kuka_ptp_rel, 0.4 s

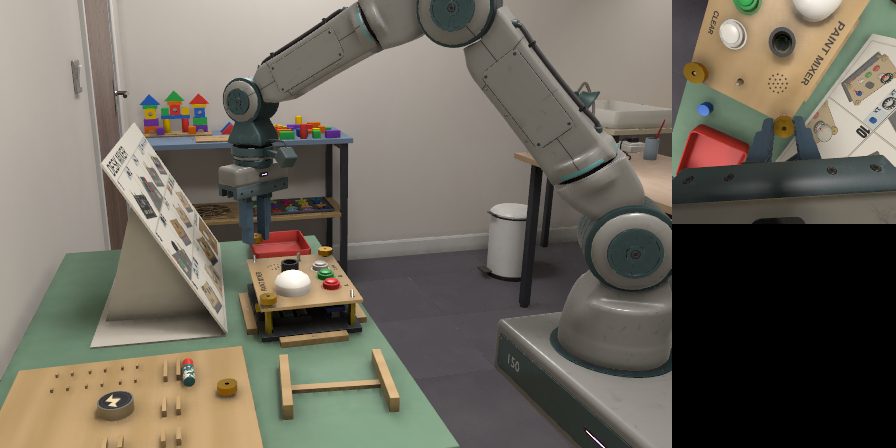R joints 29 33 -10 86 6 61 -164, 515 -332 106, 0 -1 -100, 84 55 0, 23. Torso joints 434. Base. Camera 640 666 423, -25 -93 -29, -97 26 0

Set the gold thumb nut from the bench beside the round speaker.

PTP_REL {A1 0.36, A2 1.00, A3 0.12, A4 -0.55, A5 0.12, A6 -0.44, A7 -0.27}
GRIP(0.2)
